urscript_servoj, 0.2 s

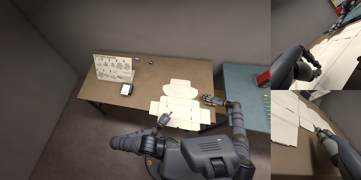R joints 35 30 -20 48 94 -73 -91, 594 -271 817, 12 32 -94, 33 88 34, 30, tips 56 104 74, 27 144 96, 4 153 102, -18 145 98, -39 120 89. L joints -11 52 -49 133 -42 -33 70, 351 96 888, 47 -28 -84, -72 43 -55, 25, tips 15 -38 125, 21 -50 126, 4 -106 125, -12 -51 122, -28 -53 109. Torso joints 760. Base. Camera 44 220 2022, 42 19 -89, 23 -97 -10
servoj([0.6106, 0.5222, -0.3431, 0.8406, 1.6457, -1.2746, -1.5901]) # right
rq_move(176) # right
set_thumb([0.056, 0.104, 0.074]) # right
set_index([0.027, 0.144, 0.096]) # right
set_middle([0.004, 0.153, 0.102]) # right
set_ring([-0.018, 0.145, 0.098]) # right
set_little([-0.039, 0.120, 0.089]) # right
servoj([-0.1894, 0.9049, -0.8619, 2.3160, -0.7321, -0.5771, 1.2269]) # left
rq_move(188) # left
set_thumb([0.015, -0.038, 0.125]) # left
set_index([0.021, -0.050, 0.126]) # left
set_middle([0.004, -0.106, 0.125]) # left
set_ring([-0.012, -0.051, 0.122]) # left
set_little([-0.028, -0.053, 0.109]) # left
set_torso([0.760])
set_base([0.000, 0.000, 0.0000])

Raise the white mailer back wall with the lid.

servoj([0.6092, 0.5229, -0.3433, 0.8432, 1.6446, -1.2732, -1.5878]) # right
rq_move(175) # right
set_index([0.026, 0.143, 0.097]) # right
set_ring([-0.018, 0.145, 0.097]) # right
set_little([-0.040, 0.122, 0.086]) # right
servoj([-0.3166, 0.7954, -0.8649, 2.2938, -0.9773, -0.5523, 1.2791]) # left
rq_move(200) # left
set_thumb([0.015, -0.043, 0.125]) # left
set_base([0.000, 0.000, 0.0001])
